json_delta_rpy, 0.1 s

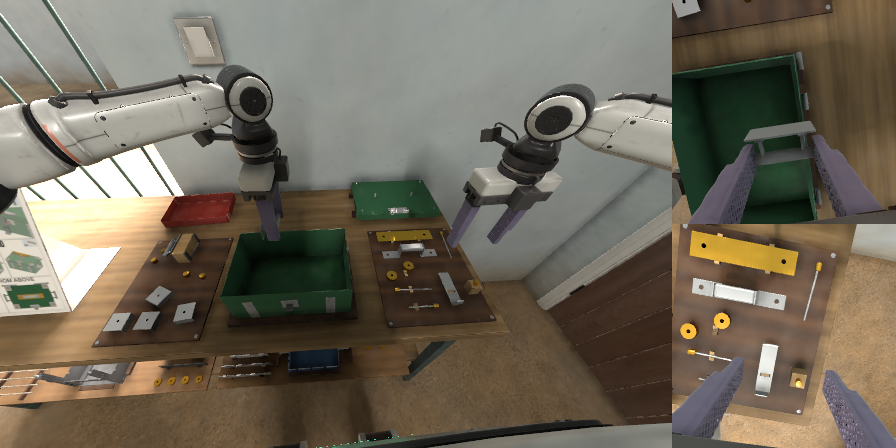R 436 -338 951, 0 0 -100, 0 -100 0, 84. L 510 90 965, 1 3 -100, 100 -4 1, 59. Base. Head -6 46. Camera 150 -8 1322, 69 -7 -72, -10 -99 0

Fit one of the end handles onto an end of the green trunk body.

{"left": {"position": {"x": -8.7, "y": -28.3, "z": 3.0}, "rotation": {"roll": -0.3, "pitch": 0.0, "yaw": 0.1}, "grip": 0.38}}
